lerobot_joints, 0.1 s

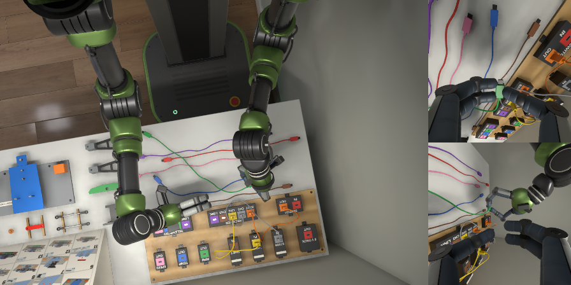R joints 2 15 94 38 -110 -90, 525 -44 155, -15 96 -25, -9 24 97, 14, tips 0 -16 129, 12 15 131, -12 15 130. L joints -23 -3 117 -27 -74 -134, 503 91 76, 17 -10 -98, 92 38 12, 7, tips 0 13 128, 12 -12 131, -12 -12 130. Torso joints 635. Base. Camera 461 -22 1401, -7 2 -100, 18 98 0
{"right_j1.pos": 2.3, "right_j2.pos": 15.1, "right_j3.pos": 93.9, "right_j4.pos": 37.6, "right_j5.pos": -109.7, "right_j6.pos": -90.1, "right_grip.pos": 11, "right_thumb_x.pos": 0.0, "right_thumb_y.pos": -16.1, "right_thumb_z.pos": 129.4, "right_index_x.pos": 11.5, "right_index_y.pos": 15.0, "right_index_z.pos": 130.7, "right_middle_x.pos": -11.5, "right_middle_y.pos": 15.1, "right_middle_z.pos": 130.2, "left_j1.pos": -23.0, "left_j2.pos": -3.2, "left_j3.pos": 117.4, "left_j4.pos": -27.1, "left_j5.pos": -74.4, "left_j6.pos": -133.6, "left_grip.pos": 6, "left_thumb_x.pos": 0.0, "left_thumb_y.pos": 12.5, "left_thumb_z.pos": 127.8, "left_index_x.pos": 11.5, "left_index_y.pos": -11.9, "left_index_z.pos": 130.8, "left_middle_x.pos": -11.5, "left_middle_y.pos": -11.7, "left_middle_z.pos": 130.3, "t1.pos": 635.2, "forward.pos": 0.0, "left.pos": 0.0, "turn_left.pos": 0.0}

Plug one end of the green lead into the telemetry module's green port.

{"right_j1.pos": 2.3, "right_j2.pos": 15.1, "right_j3.pos": 93.8, "right_j4.pos": 37.6, "right_j5.pos": -109.7, "right_j6.pos": -90.1, "right_grip.pos": 11, "right_thumb_x.pos": 0.0, "right_thumb_y.pos": -16.3, "right_thumb_z.pos": 129.5, "right_index_x.pos": 11.5, "right_index_y.pos": 15.2, "right_index_z.pos": 130.3, "right_middle_x.pos": -11.5, "right_middle_y.pos": 15.3, "right_middle_z.pos": 130.3, "left_j1.pos": -26.9, "left_j2.pos": -6.1, "left_j3.pos": 121.2, "left_j4.pos": -33.4, "left_j5.pos": -71.3, "left_j6.pos": -120.7, "left_grip.pos": 0, "left_thumb_x.pos": 0.0, "left_thumb_y.pos": 4.5, "left_thumb_z.pos": 123.1, "left_index_x.pos": 11.5, "left_index_y.pos": -4.0, "left_index_z.pos": 126.5, "left_middle_x.pos": -11.5, "left_middle_y.pos": -4.6, "left_middle_z.pos": 126.2, "t1.pos": 635.2, "forward.pos": 0.0, "left.pos": 0.0, "turn_left.pos": 0.0}
